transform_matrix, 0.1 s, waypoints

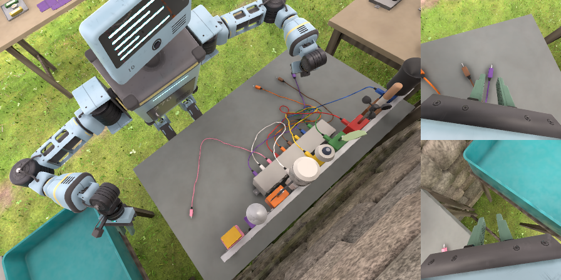R 443 -468 137, 38 -31 -87, -63 -78 0, 26. L 330 579 78, -43 28 -86, 54 84 0, 26. Base. Camera 730 -119 972, -40 14 -90, 61 78 -16
right matrix: 0.679 -0.627 0.382 0.443 -0.543 -0.779 -0.312 -0.468 0.494 0.004 -0.870 0.137; gripper: 0.026
left matrix: -0.722 0.545 -0.427 0.330 0.469 0.839 0.277 0.579 0.509 0.000 -0.861 0.078; gripper: 0.026
base: 0.000 0.000 0.000

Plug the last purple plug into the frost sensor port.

right matrix: 0.680 -0.625 0.383 0.442 -0.543 -0.781 -0.309 -0.468 0.492 0.002 -0.871 0.138
left matrix: -0.727 0.538 -0.427 0.330 0.464 0.843 0.272 0.579 0.506 -0.001 -0.862 0.055
